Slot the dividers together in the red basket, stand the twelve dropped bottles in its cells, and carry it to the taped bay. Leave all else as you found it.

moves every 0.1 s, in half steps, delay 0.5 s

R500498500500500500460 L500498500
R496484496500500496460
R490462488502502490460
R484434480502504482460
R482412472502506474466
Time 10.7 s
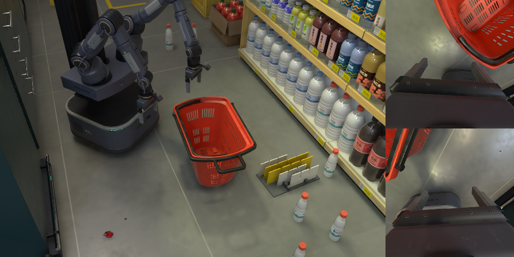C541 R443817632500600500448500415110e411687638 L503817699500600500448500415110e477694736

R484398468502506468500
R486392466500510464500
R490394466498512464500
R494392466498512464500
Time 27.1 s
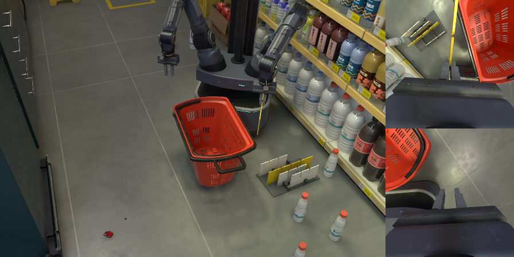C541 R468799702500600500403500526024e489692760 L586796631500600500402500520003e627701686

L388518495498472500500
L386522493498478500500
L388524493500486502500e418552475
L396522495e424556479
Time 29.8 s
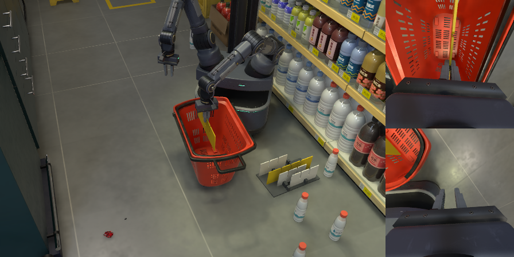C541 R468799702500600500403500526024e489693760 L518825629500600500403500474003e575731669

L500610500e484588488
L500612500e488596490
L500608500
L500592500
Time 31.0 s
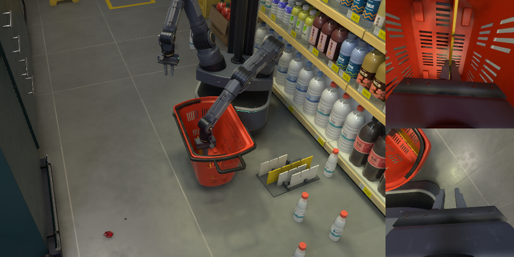C541 R468799702500600500403500526024e489692760 L518889629500600501403500474003e565778663

L500500500
hold
hold
hold
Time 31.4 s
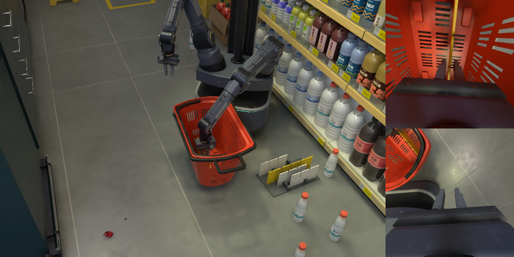C541 R468799702500600500403500526024e489692760 L518890629500600500403500474023e564778664

L500470500
L502440500500502500497
L502408498500508500500
L506396500502514500500
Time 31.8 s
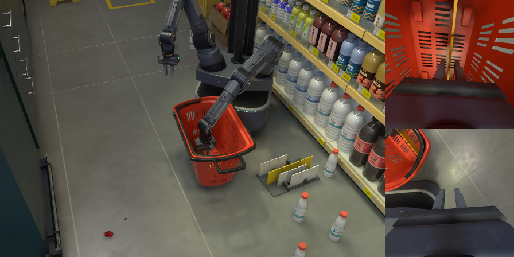C541 R468799702500600500403500526024e489692760 L518890629500600500403500474022e564779664

L510386496500520500500
L520388494500526500500
L530390490500528500500
L538394486502528500500e556422494
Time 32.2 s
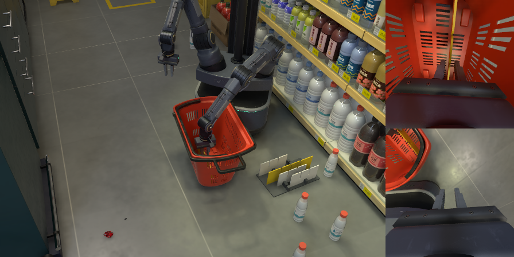C541 R468799702500600500403500526024e489692760 L518884628500600499403500474022e565773663

L548398486502528500500e562428493
L558404484500530500500e566430497
L568410483500530498500e570434501
L578416481500530498500
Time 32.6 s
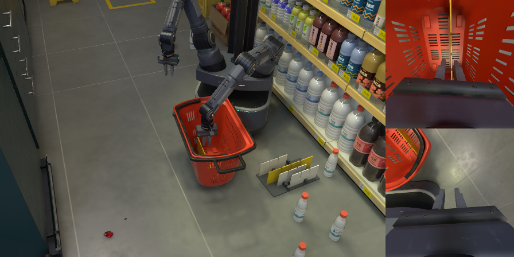C541 R468799702500600500403500526024e489692760 L520862628500600499401500488019e569753662

L588428483502530500500
L596438483502530500500
L602452485500530500500
L606462485500530500500
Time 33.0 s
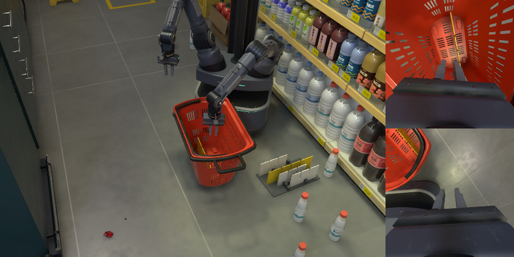C541 R468799702500600500403500526024e489692760 L530841625499600500400499509019e582736662

L610476487500530500500
L614488489500528498500
L614502493500528498500
L612512493500528500500
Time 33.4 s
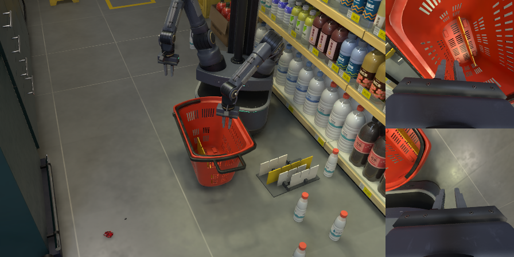C541 R468799702500600500403500526024e489692760 L545827621500600500404500528019e598724663

L612522495500526500500
L610530497500524500500
L604538499500524500500
L604546499500524498500e560522500
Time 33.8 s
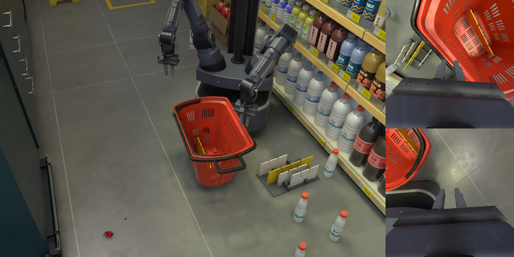C541 R468799702500600500403500526024e489692760 L570820618500600500413500550019e616718665

L602552501500522498500
L598558501500522500500
L596562503500522500500
L592566503500520500500
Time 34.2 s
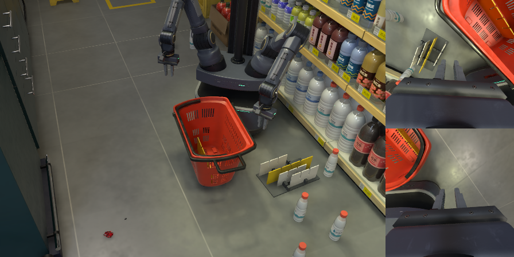C541 R468799702500600500403500526024e489692760 L593825617499600500424500565019e630718667

L588570503500520500500
L586574503500520500500
L580576503500518500500
L578578503498518498500
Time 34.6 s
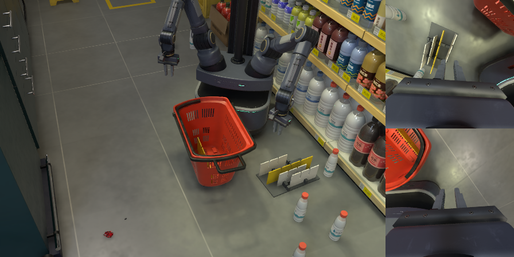C541 R468799702500600500403500526024e489693760 L614835617500600500436500577019e641723667

L560564502498516498500
L544548502500512500500
L524526502
hold
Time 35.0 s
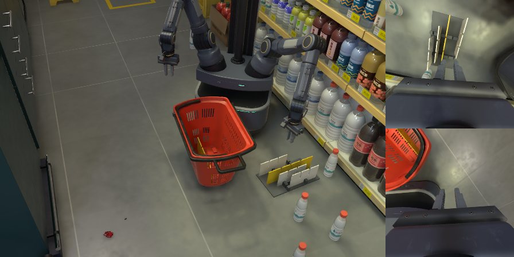C541 R468799702500600500403500526024e489693760 L632850617499600500448499585019e651732665

L500498500
hold
hold
hold
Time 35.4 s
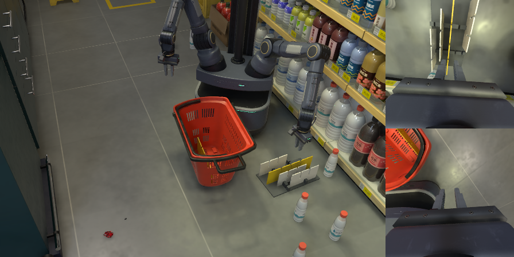C541 R468799702500600500403500526024e489693760 L645864618500600500458500591019e658743664

L498498500
hold
L498498500
hold
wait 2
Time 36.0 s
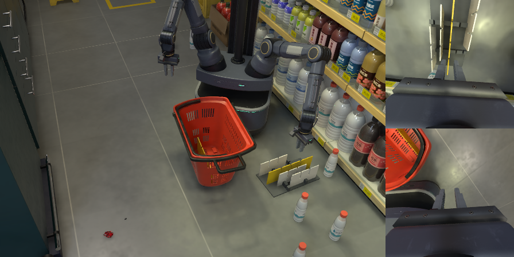C541 R468799702500600500403500526024e489693760 L646865618500600500458499591019e659744664

L492518498
L484542494
L476566490
L472580486
L474582488
L480578492
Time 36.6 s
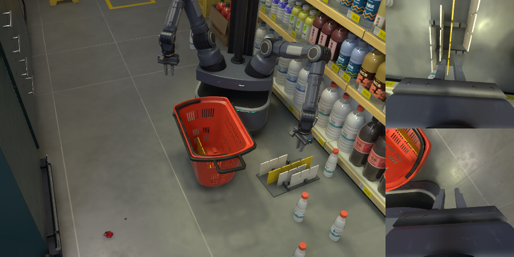C541 R468799702500600500403500526024e489693760 L646865618500600500458500591019e659744663

L490562496
L496552498
L500544498
L500536500e500538498
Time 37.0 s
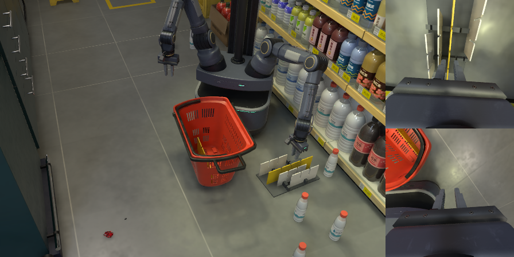C541 R468799702500600500403500526024e489693760 L641880616499600501458499591019e655754658

L500522500e500520500
Le498510500
L500498500
L500498500498500500481
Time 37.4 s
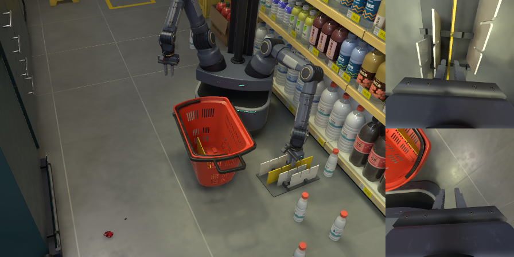C541 R468799702500600500403500526024e489693760 L639893615500600501458499591019e652767655

hold
hold
hold
hold
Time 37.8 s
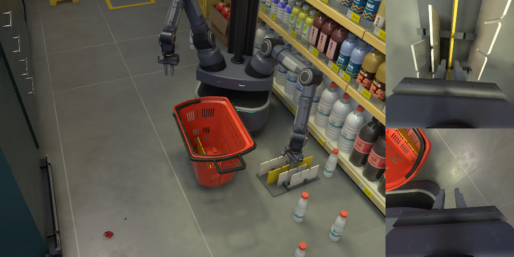C541 R468799702500600500403500526024e489693760 L639897615500600500458499591019e652772654

hold
hold
hold
L500472500
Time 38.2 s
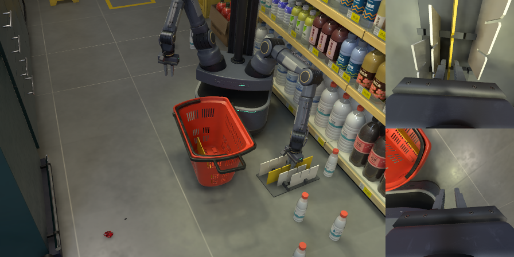C541 R468799702500600500403500526024e489692760 L639897615500600500458500591013e652772654

L500444500
L500414500
L500398502
L500386500
L498384500e512412530
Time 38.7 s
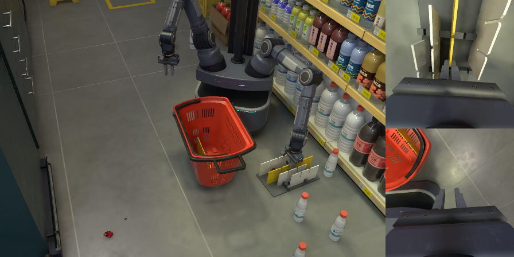C541 R468799702500600500403500526024e489692760 L639897615500600500458500591004e652772654

L494388502502500500500e510422532
L492386504502498500500
L482388506500490500500
L474390506500480500500
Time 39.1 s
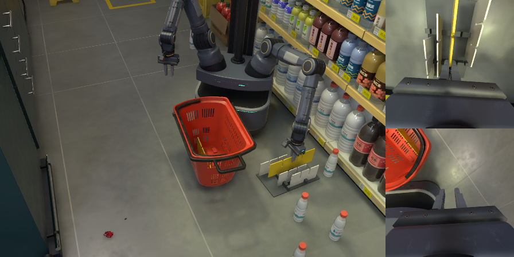C541 R468799702500600500403500526024e489692760 L639879615500600499458501591004e653758656

L466394508502474500500
L458394508502472500500
L450398512500472500500
L446402512500472500500
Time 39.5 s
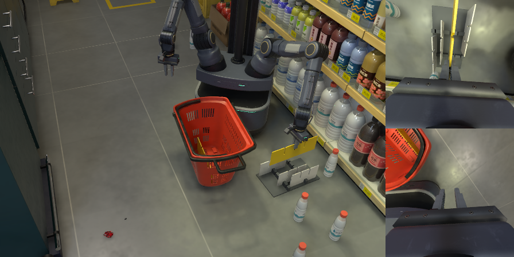C541 R468799702500600500403500526024e489693760 L638855615500600500457500590004e655740663

L440404514500472500500
L434408515500472500500
L430416517500470500500
L424418519500470502500
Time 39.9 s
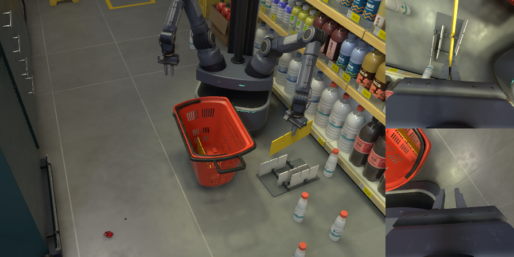C541 R468799702500600500403500526024e489692760 L630833617500600500441500581004e650724670

L418422521500468502500
L414430521502468500500
L406438521500466500500
L400448521500464500500e464490500
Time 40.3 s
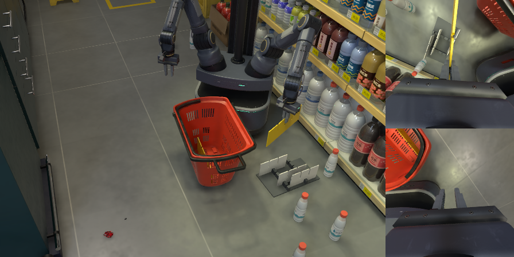C541 R468799702500600500403500526024e489692760 L617814620500600500426501568004e644712678

L400462521500462500500
L398476521500462500500
L398492521500462502500
L402510521500462502500
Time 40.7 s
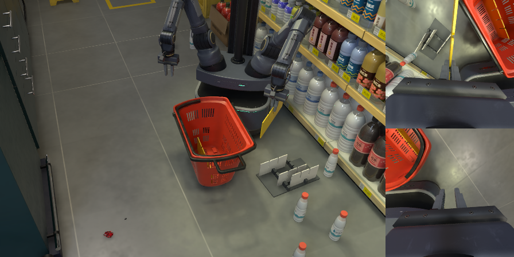C541 R468799702500600500403500526024e489692760 L603801623500600500414500552004e637705683

L406530519500460502500
L410546517500460500500
L416564513500462500500
L422576511498464500500
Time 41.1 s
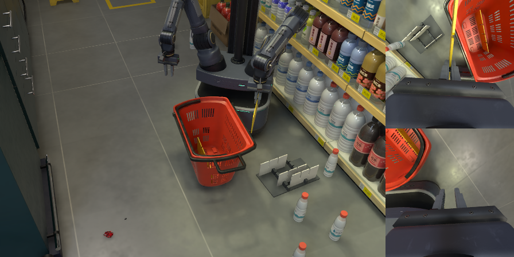C541 R468799702500600500403500526024e489693760 L579792628501600500403501524004e628703683

L432588509498468502500
L440590504498474502500
L448598504500484502500
L454600502e444560462
